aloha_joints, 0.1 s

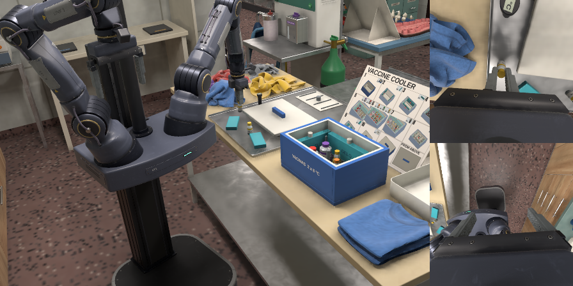R joints -51 -2 -24 85 -19 105 24, 330 -200 504, 0 0 -100, 0 -100 0, 110. L joints 114 34 -6 95 22 35 -57, -141 590 59, 0 0 -100, 98 -22 0, 15. Torso joints 582. Base. Camera 1310 -645 883, -71 52 -48, 63 77 -10
[1.985, 0.590, -0.098, 1.657, 0.380, 0.619, -0.989, 0.14, -0.898, -0.026, -0.420, 1.490, -0.331, 1.830, 0.419, 1.00, 0.582, 0.000, 0.000, 0.000]

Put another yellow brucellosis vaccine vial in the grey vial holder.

[1.983, 0.541, -0.110, 1.666, 0.368, 0.659, -0.981, 0.00, -0.898, -0.027, -0.421, 1.490, -0.331, 1.829, 0.418, 1.00, 0.582, 0.000, 0.000, 0.000]
